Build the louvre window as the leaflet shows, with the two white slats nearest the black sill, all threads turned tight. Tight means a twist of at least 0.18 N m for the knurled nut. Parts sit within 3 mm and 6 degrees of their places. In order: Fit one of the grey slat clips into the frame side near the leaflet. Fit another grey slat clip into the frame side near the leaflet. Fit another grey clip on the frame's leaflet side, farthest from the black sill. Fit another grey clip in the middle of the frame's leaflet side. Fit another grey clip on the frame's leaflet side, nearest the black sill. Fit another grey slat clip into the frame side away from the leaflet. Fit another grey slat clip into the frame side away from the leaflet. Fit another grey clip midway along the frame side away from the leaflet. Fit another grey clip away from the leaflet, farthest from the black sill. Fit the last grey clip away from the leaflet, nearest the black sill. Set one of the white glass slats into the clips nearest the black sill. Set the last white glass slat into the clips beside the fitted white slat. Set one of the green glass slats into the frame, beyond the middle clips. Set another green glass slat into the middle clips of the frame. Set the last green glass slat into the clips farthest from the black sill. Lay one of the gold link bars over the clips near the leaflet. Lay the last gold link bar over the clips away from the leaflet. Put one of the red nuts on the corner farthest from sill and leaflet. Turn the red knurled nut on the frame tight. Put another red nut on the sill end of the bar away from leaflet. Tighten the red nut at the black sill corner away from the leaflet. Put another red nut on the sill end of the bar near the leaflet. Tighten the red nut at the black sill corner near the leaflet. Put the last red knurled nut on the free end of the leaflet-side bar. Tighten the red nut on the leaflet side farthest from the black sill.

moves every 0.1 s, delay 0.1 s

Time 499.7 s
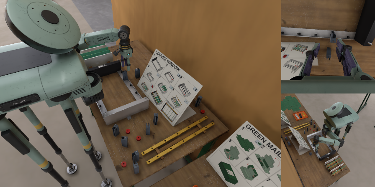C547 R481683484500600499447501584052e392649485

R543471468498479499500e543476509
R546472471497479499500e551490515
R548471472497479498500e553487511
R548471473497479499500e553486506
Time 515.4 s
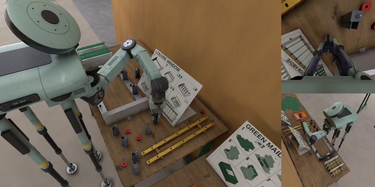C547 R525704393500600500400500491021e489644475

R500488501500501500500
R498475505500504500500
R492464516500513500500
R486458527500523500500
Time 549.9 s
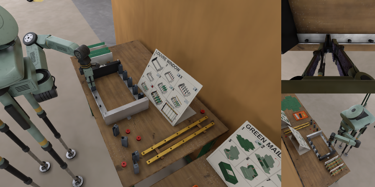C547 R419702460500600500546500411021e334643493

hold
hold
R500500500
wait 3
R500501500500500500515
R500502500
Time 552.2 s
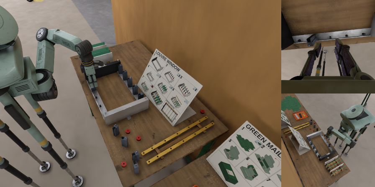C547 R430685441500600501535501406042e356636496

R535499445499510500500e585504495
R535498445499510500500e581501485
R533499446499510500500e577506479
R534499446500510499500e571502472
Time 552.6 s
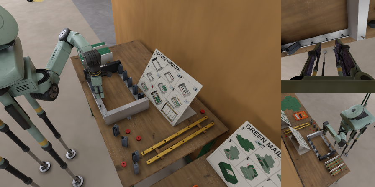C547 R445684418499600500521500402042e391636493

R534500446500510499500e565501466
R534500446499510499500e563508462
R534501445499511499500e558509458
R534503446499511499500e549503453
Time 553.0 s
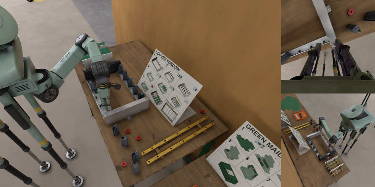C547 R458684395499600500506500400042e420638479

R535503445500510499500e542500451
R535504446500510499500
R534504447499510499500
R532505449499510499500
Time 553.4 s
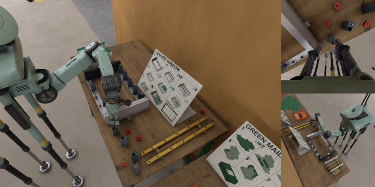C547 R473685373499600501491500400042e438639458

R529507455499509499500
R523510465499506499500
R513515480499503499500
R505515493
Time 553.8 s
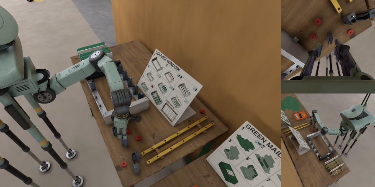C547 R483688355498600500481500402042e448641439

R502509499500501499500
R501503500
hold
hold
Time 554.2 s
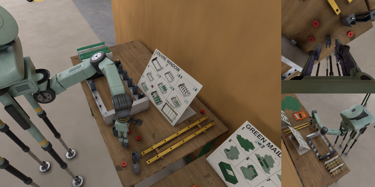C547 R484692355499600500480500402042e449643437

R500514500500498499491
R501528500500496499500
R501531501
R500525500499499499463
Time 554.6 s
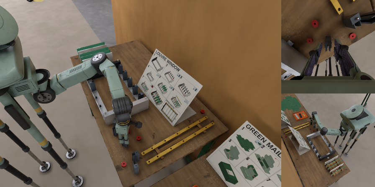C547 R484699355500600500483500401034e450645438

R499514500
R500505500500500500500
hold
hold
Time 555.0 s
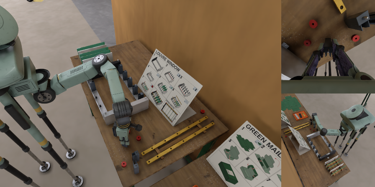C547 R484704355501600500483500401022e450648439

hold
R500498500
R500487500
R500473500
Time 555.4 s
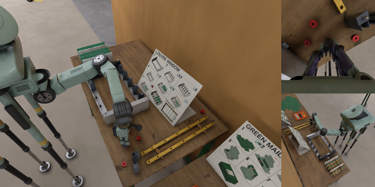C547 R484703355500600500483500401021e450647439

R500457500
R499446502500502500500
R493446510500511500500e492482502
R486452520500522500500
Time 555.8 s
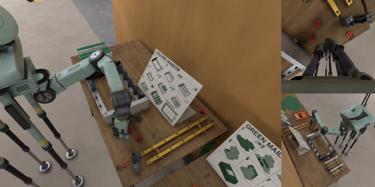C547 R484685355501600499481499402021e448640437

R478469533500534500500
R472486541501543501500
R469494545501548501500
R468495546501549501500e482512544
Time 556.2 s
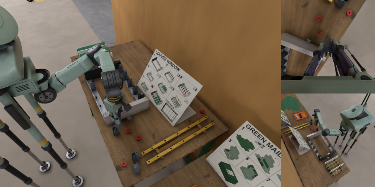C547 R474673369501600499435500424021e443638448

R468496546500549501500e477508543
R469497544501548501500e472503541
R469502545501548501500e466501542
R469508545501548501500e462503542
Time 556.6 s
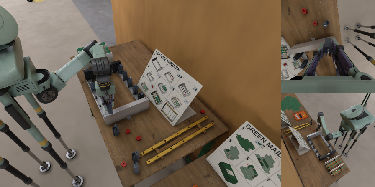C547 R461671388501600499401501484021e434642467

R469518545500549501500e456505543
R469527544500548501500e454512542
R470532543501546501500e450511538
R472534541501544501500e446509534
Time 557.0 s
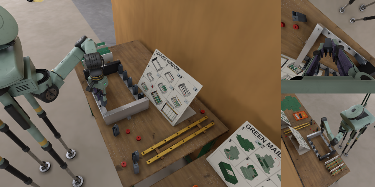C547 R448680407500600499414501551021e416644485

R474533536500539501500e448510528
R480529528500531501500e460514521
R488524517500519500500e478516512
R495519507500508500500e491512506
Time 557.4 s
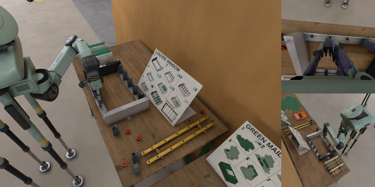C547 R439693421499600500450500587021e396650497

R498511502
R499504501501501500500
R500499500
R500499500500500500500
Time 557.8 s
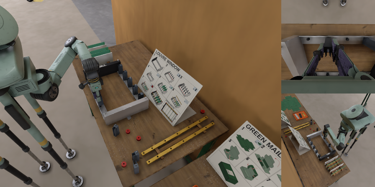C547 R438697422500600500454500589021e394653499

R501500500
R501501500
R500503499
R500504499
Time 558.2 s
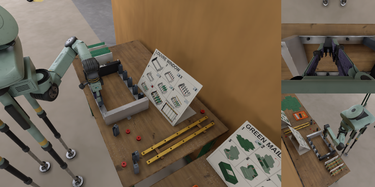C547 R438697422500600500454500589021e394653499

R500504499
R500504500
R500505500
R500505500
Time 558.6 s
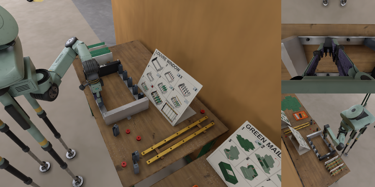C547 R438699422499600500454500589021e394654499

R500504500
R500504500
R500505500
R500505500
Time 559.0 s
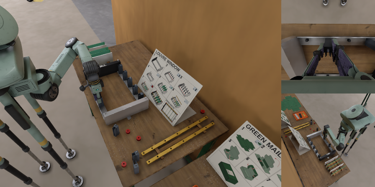C547 R438701422500600500454500589021e394655499

R500504500
hold
hold
R500501500500500500515
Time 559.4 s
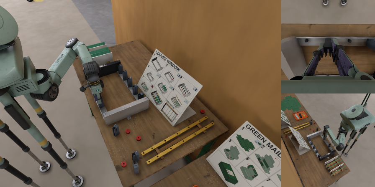C547 R438702422499600500454500589021e394655499

hold
hold
hold
hold
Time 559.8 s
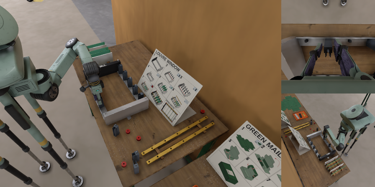C547 R438702422499600500454500589036e394655499

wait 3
R500493500
R500481500
R504468495500500500506
R510460486
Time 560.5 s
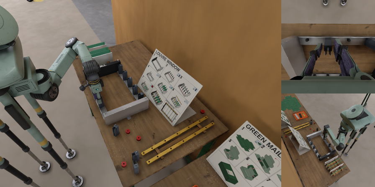C547 R438699422500600500454500589036e394654499

R519464473
R528479460500501500500
R534492452
R536497449
